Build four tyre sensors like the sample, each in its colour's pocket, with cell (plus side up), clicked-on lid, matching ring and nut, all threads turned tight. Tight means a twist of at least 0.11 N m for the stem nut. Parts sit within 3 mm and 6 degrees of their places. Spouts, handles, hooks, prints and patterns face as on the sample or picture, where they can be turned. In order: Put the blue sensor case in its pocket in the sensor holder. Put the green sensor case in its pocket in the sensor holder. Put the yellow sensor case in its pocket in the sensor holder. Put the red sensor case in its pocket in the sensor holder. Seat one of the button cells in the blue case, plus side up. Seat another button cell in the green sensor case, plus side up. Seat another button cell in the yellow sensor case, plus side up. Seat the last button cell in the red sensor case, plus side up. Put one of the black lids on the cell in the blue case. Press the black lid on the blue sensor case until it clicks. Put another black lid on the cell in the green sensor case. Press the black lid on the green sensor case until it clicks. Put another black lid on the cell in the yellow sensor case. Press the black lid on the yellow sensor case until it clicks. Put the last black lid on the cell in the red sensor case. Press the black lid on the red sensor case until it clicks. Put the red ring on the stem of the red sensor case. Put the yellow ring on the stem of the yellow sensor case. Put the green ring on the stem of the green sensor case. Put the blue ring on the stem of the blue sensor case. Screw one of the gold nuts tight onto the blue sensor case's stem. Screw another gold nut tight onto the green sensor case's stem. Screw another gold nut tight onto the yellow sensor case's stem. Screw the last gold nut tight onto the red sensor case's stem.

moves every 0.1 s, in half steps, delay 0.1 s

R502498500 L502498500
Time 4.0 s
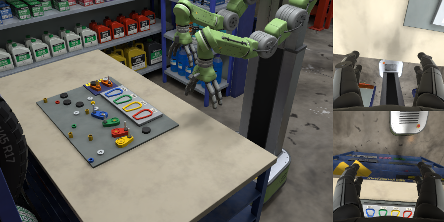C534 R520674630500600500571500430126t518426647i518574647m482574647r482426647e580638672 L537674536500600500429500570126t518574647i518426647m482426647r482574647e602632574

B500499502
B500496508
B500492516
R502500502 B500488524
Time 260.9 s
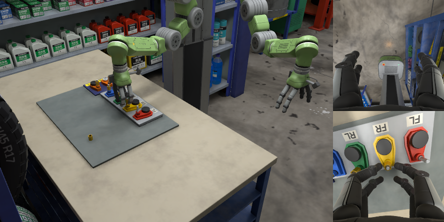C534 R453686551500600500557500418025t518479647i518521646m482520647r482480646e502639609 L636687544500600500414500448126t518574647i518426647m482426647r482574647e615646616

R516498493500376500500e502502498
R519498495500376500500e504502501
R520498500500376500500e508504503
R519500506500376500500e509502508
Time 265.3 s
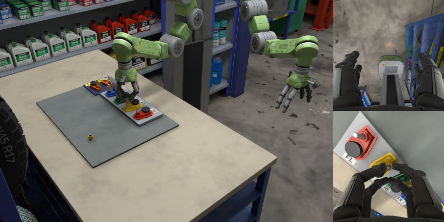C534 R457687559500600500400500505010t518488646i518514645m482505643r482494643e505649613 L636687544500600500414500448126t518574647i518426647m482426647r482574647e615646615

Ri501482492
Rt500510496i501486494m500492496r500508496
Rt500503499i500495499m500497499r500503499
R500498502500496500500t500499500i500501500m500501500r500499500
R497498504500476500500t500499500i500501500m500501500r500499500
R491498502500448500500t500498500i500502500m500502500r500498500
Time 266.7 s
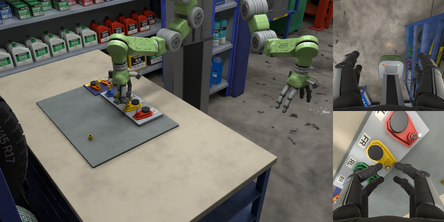C534 R452686554500600500494500400026t518480646i518521646m482519646r482481646e503641610 L636687544500600500414500448126t518574647i518426647m482426647r482574647e615645616

R507498485500376500500m500501500r500499500e498498491
R511496486500376500500e499502494
R514498488500374500500e503502496
R518498493500374500500e504500501
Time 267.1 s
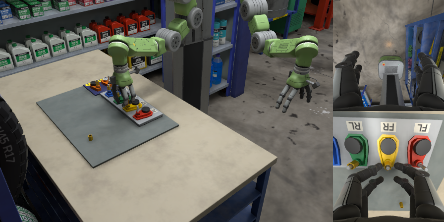C534 R454686551500600500574500433025t518480646i518521646m482520646r482480646e502640609 L636687544500600500414500448126t518574647i518426647m482426647r482574647e615646616

R519498497498376500500e508502503
R520498502498376500500e509502506
R519498506500376500500e509502508
R519498508500376500500e511504508
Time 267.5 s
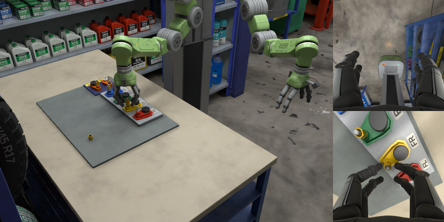C534 R458686550500600500599500516025t518480646i518521646m482520646r482480646e503640610 L636687544500600500414500448126t518574647i518426647m482426647r482574647e615645616

R516498511500374500500e510506512
R513498517500374500500e512504514
R510498520500374500500e512502514
R508500522500376500500e510502514
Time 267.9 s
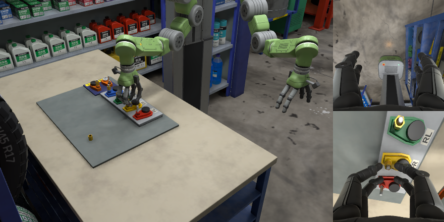C534 R461686552500600500550500587025t518480646i518521646m482520646r482480646e505641612 L636687544500600500414500448126t518574647i518426647m482426647r482574647e615646616

R504500521500376500500e508502512
R498498520500380500500t500502500i500498500m500498500r500502500e506502509
R497498518500400500500t500504500i500496500m500496500r500504500e503504507
R495498513500426500500t500504500m500496500e501504504
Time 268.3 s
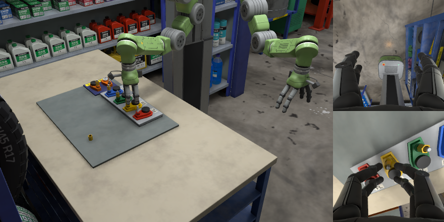C534 R461686556500600500460500592022t518481646i518519646m482519646r482481646e507641615 L636687544500600500414500448126t518574647i518426647m482426647r482574647e615646616

R497498508500458500500t500504500i500496500m500496500r500504500
R499498504500490500500t500504500i500496500m500496500r500504500
R504500499500530500500t500504500m500496500r500504500
R505500493500564500500i500496500
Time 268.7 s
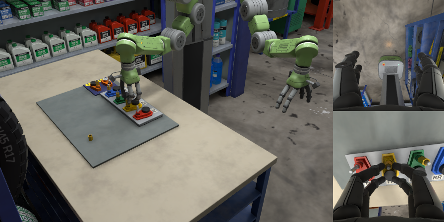C534 R461686557500600500447500585014t518486646i518516646m482515646r482485646e508641615 L636687544500600500414500448126t518574647i518426647m482426647r482574647e615646616

R504500489500592500500t500504499i500494498m500494498r500506498
R503500486500610500500t500508496i500486494m500488494r500512494
R499500484500620500500t500512494i500481491m500483492r500517492
R495500483498622500500t500512494i500482492m500487494r500513494e489510484
